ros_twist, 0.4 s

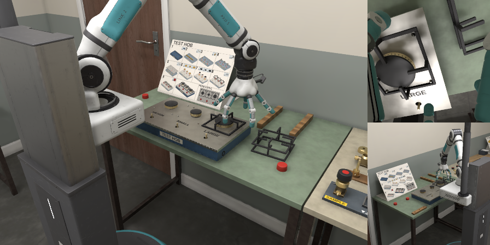R 500 -280 122, 0 0 -100, -94 -33 0, 148, tips 0 -82 147, 109 -35 133, 48 66 147, -48 66 146, -112 -37 129. Base. Camera -418 -760 632, 68 57 -47, 63 -77 -3

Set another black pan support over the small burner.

twist: {linear: {x: 0.046, y: -0.212, z: -0.013}, angular: {x: 0.01, y: 0.01, z: 0.10}}
gripper: {position: 0.148}
thumb: {thumb_x: 0.000, thumb_y: 0.000, thumb_z: 0.000}
index: {index_x: 0.000, index_y: 0.000, index_z: 0.000}
middle: {middle_x: 0.000, middle_y: 0.000, middle_z: 0.000}
ring: {ring_x: 0.000, ring_y: 0.000, ring_z: 0.000}
little: {little_x: 0.000, little_y: 0.000, little_z: 0.000}
cmd_vel: {linear: {x: 0.000, y: 0.000}, angular: {z: 0.000}}
